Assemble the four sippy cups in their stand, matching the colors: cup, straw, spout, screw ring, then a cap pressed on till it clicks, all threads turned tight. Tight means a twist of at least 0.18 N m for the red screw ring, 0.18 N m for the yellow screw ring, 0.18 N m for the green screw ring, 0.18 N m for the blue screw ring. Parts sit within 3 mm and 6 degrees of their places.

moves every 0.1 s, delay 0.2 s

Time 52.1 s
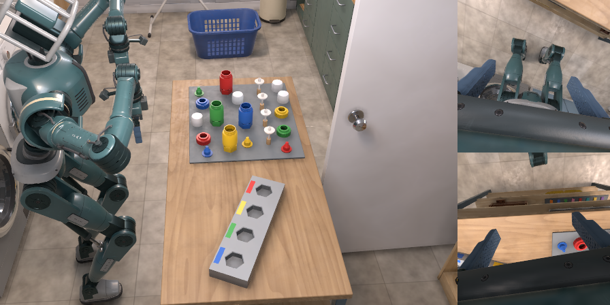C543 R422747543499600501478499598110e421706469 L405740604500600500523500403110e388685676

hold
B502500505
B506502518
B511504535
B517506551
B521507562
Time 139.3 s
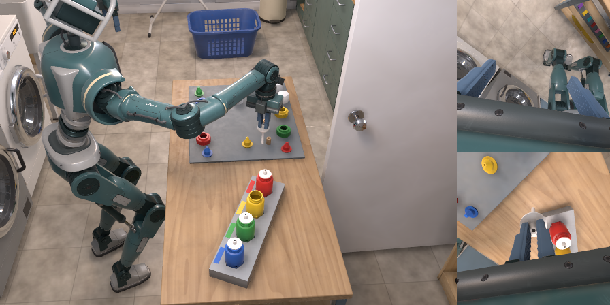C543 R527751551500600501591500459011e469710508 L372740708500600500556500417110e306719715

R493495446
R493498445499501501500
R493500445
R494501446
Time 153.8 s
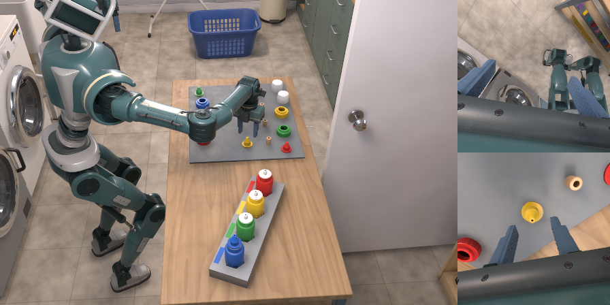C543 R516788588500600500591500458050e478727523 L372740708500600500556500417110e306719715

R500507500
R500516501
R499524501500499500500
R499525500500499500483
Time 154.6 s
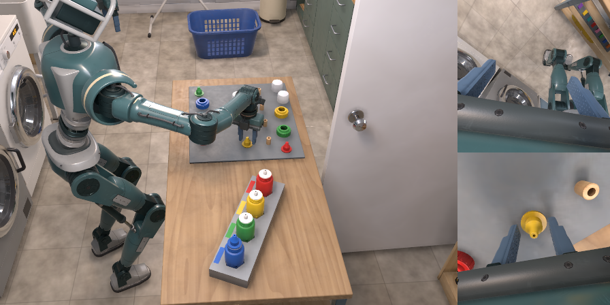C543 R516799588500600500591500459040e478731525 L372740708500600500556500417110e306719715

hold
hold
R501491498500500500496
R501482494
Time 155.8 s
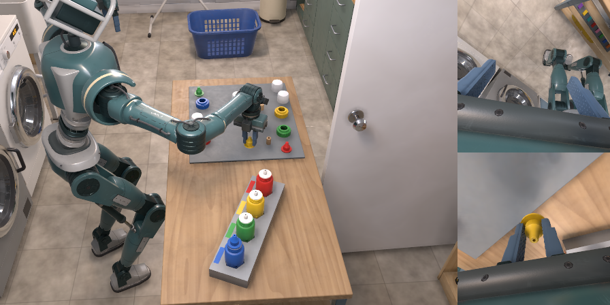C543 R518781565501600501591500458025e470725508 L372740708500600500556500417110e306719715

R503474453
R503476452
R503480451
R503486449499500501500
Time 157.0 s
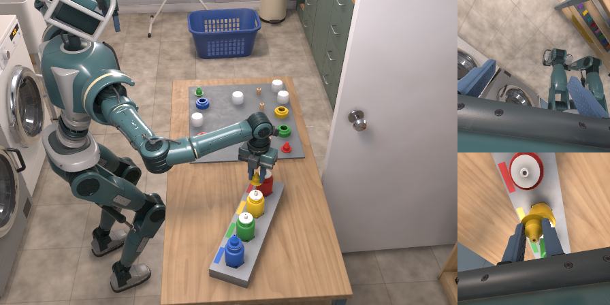C543 R520766503500600501591500459025e448723486 L372740708500600500556500417110e306719715

R500503492
hold
hold
hold
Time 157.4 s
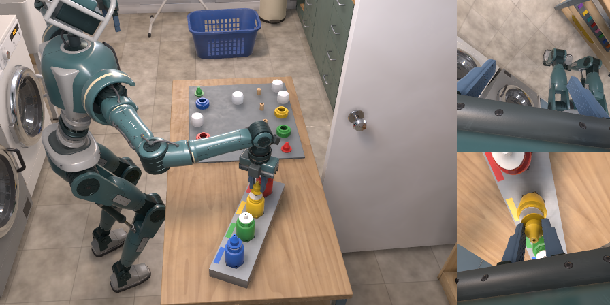C543 R521767497501600500591500459025e447723485 L372740708500600500556500417110e306719715

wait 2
R500500501
R501500502
hold
R500500500
hold
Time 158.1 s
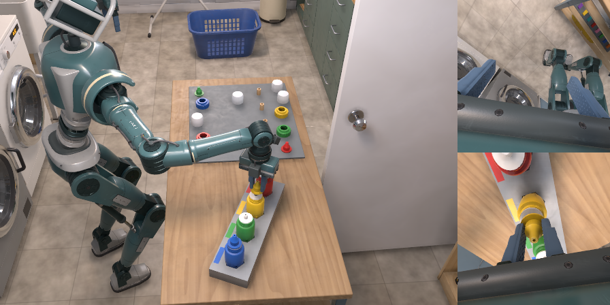C543 R521767497501600500591500459025e447723485 L372740708500600500556500417110e306719715

hold
R498502500501500500500
R497505500
R498510500
R499513500
R500512500
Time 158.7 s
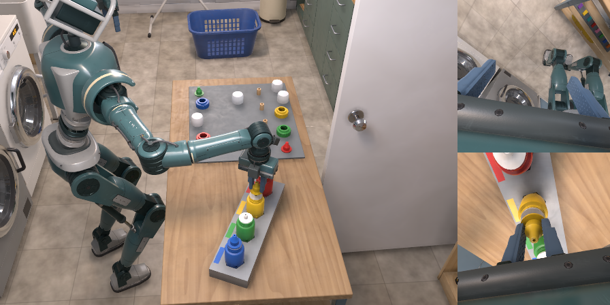C543 R520768497501600501591500459025e446723485 L372740708500600500556500417110e306719715

R500509500
hold
hold
R500501500
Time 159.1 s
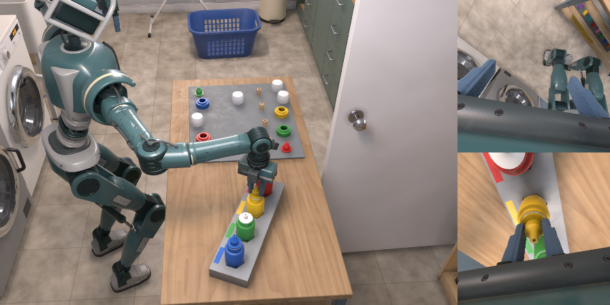C543 R520773497501600501591500458025e446723484 L372740708500600500556500417110e306719715

hold
R500501500500500500513
hold
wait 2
R500499500
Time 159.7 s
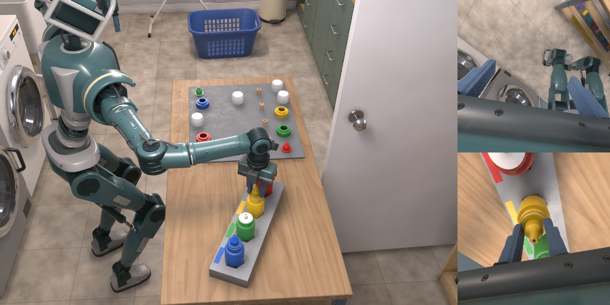C543 R520773497501600501591500458036e445723484 L372740708500600500556500417110e306719715

R500491500
R500481501500500500512
R499473505
R497471511
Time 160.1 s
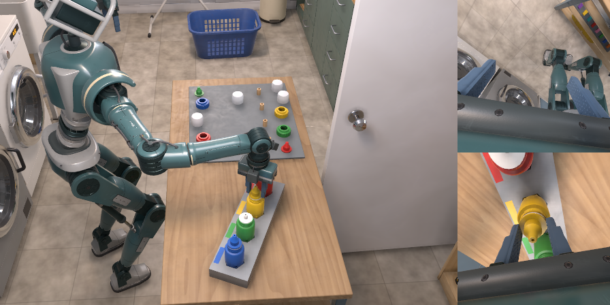C543 R520772497501600501591500458038e445723484 L372740708500600500556500417110e306719715

R493478524
R489488536
R486497545
R484501550
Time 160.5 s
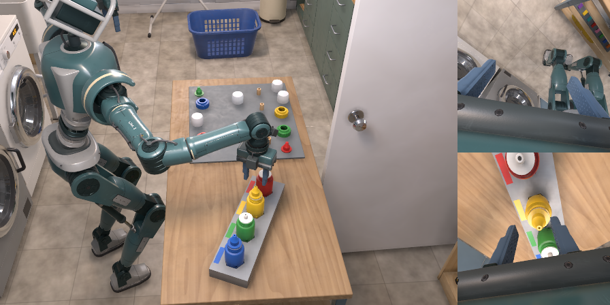C543 R519761502501600501591500459050e446722485 L372740708500600500556500417110e306719715

R484505552
R484507552
R484509553501500500500
R484509553
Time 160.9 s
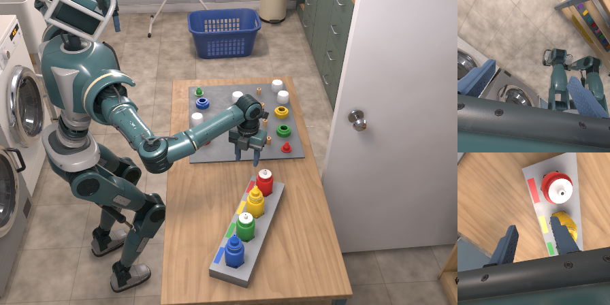C543 R512761522501600501591500459050e448722486 L372740708500600500556500417110e306719715

R484509552
R484510552e519498516 Le500501500
R484510552
R484508552
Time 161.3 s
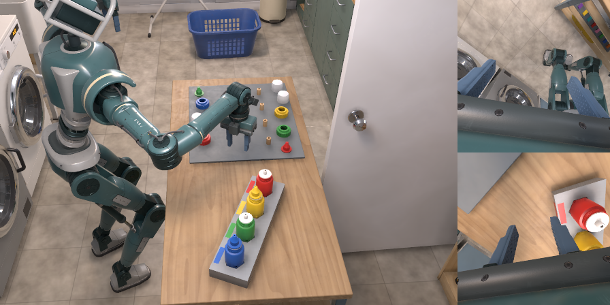C543 R505765545500600501591500459050e454723490 L372740708500600500556500417110e306719715

R483510552
R484509552
R484509552
R484509552e523499536
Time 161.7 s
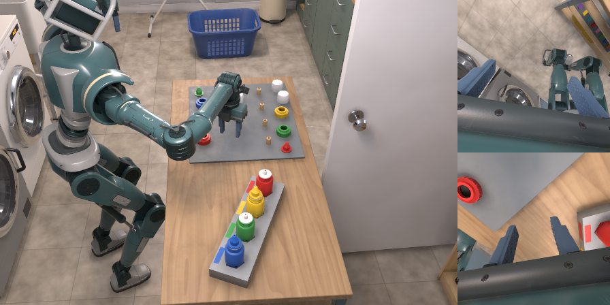C543 R498769567500600500591500458050e464722500 L372740708500600500556500417110e306719715

R484509552501500499500e522498540
R484509552e521501542
R484509552e518503546
R484509553e516502548
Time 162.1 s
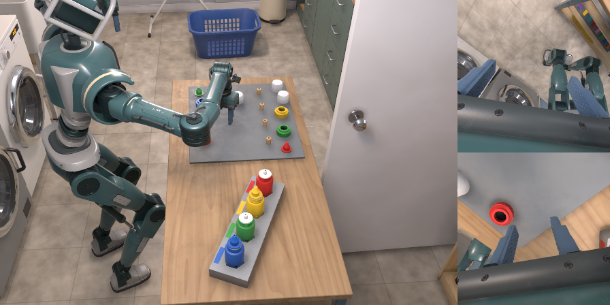C543 R491773589500600500591500458050e474722515 L372740708500600500556500417110e306719715

R483510552e513503549
R483510552e509504550
R484509552e506504551
R484509552
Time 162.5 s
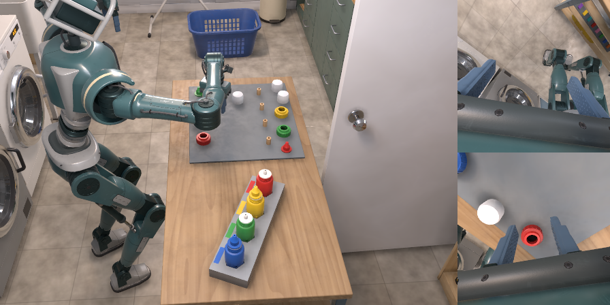C543 R485777611500600500591500458050e481723535 L372740708500600500556500417110e306719715

R484509552
R484509552
R483509551
R483510551
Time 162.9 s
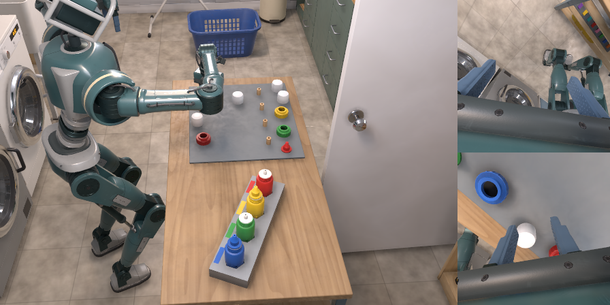C543 R478780633500600500591500458050e483725558 L372740708500600500556500417110e307719715

R484509551
R485509550
R486508544
R488508536500499500500
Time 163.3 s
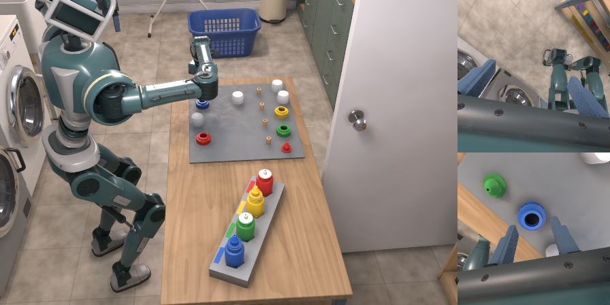C543 R471784655500600500591500458050e477728580 L372740708500600500556500417110e307719715

R492506525
R495504516
R499501508
R500500502
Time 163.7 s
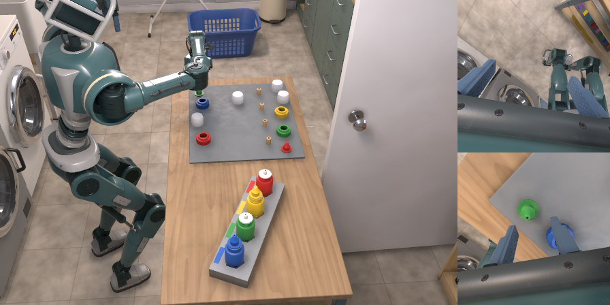C543 R466788670500600499591500459050e468729596 L372740708500600500556500417110e307719715

hold
hold
R500507500
R499516500
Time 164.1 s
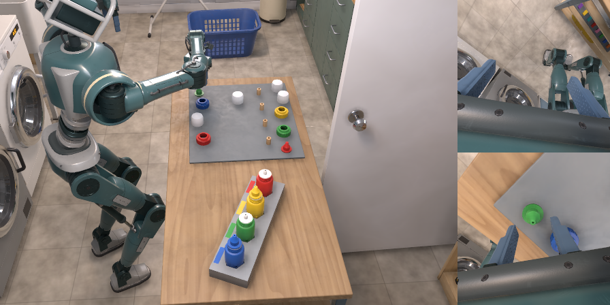C543 R465788672500600500591500459050e467730597 L372740708500600500556500417110e307719715

R498524499
R498526499500500501483
R499521499
R499514500500500500477
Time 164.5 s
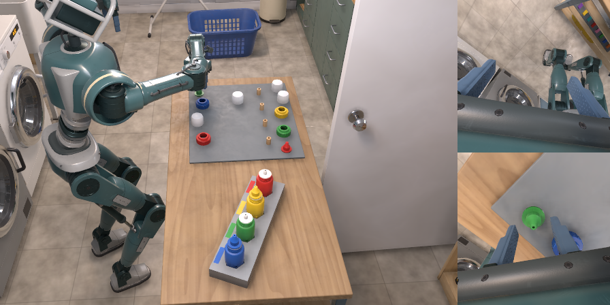C543 R465794672500600500591500459050e467733597 L372740708500600500556500417110e307719715

R500506500
hold
R500501500500500500496
hold
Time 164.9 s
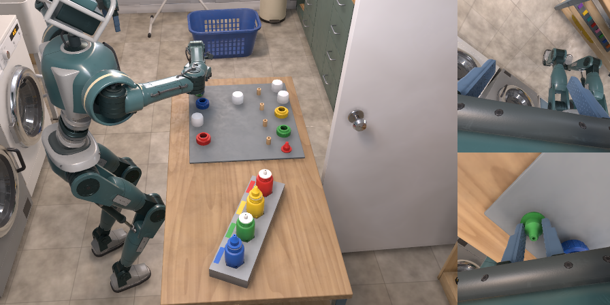C543 R465800672500600500591500459026e466736597 L372740708500600500556500417110e307719715

hold
R501491499
R501481497
R503472489
R505469479
R509474465
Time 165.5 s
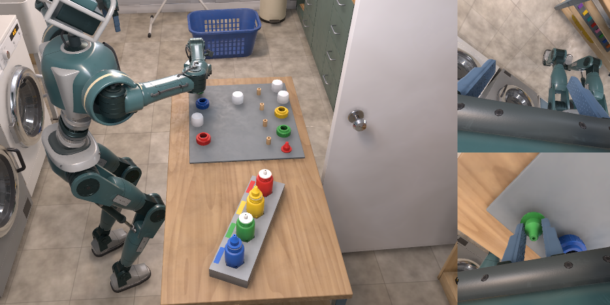C543 R465795671500600500591500459025e467734597 L372740708500600500556500417110e307719715

R512482454
R513488448
R513490446
R513490445
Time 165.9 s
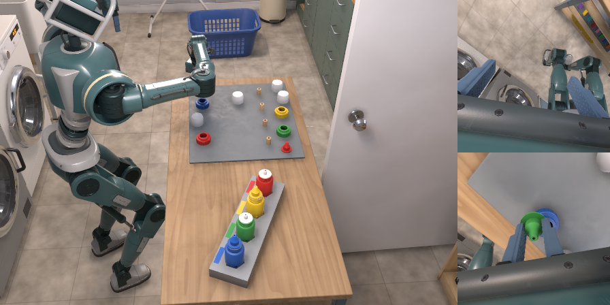C543 R469785655500600501591500459025e476728583 L372740708500600500556500417110e307719715

R513490444
R513491445
R514491445e502493445
R514490445e498493445
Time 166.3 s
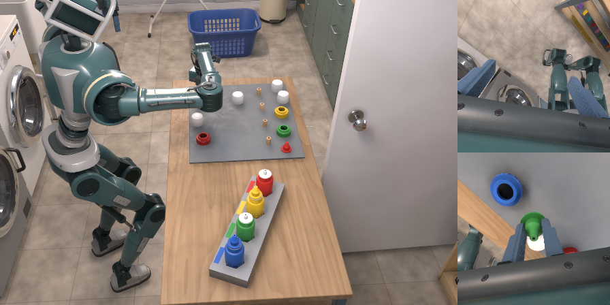C543 R474781632500600501591500459025e482726560 L372740708500600500556500417110e307719715

R513490445e494493444
R513491445
R513490445
R513490445
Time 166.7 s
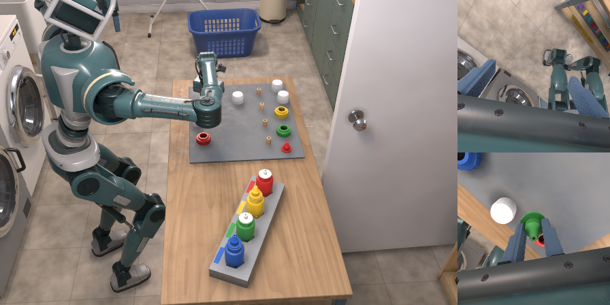C543 R480777609500600501591500459025e482724536 L372740708500600500556500417110e306719715

R513490445
R513490445
R513490446
R513490445
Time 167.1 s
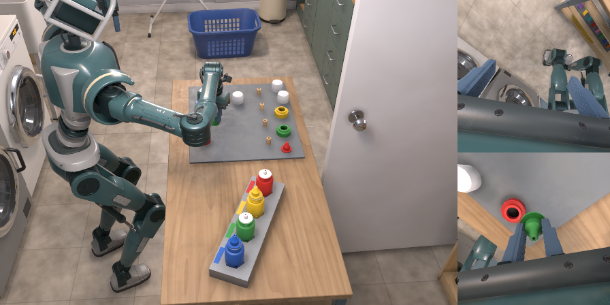C543 R485773586500600501591501459025e473722514 L372740708500600500556500417110e306719715

R513490445
R513490445499501500500
R513491445
R513490446
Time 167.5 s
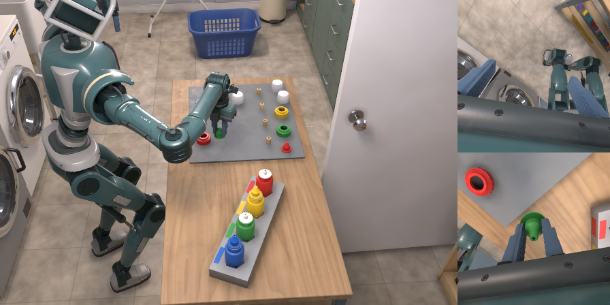C543 R490769562500600501591501459025e460722496 L372740708500600500556500417110e306719715

R513490446499500501500
R513490446
R513491445e477503486
R513491445e480504488
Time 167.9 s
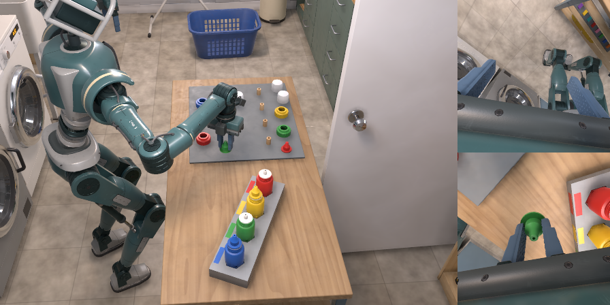C543 R496764539499600501591501458025e447722485 L372740708500600500556500417110e306719715

R513490445e484505492
R513491445499500500500
R513493445
R513495445
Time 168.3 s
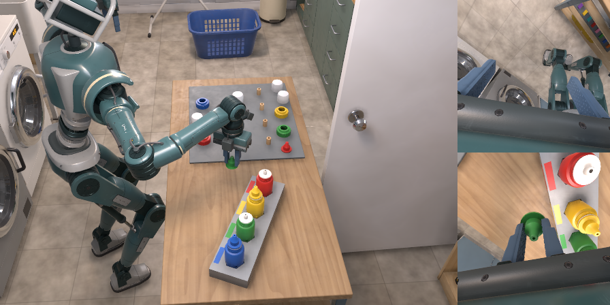C543 R501760516500600501591501459025e438724480 L372740708500600500556500417110e307719715

R513498445
R513502445499500500500
R512505448e505500501
R511512456e506502503
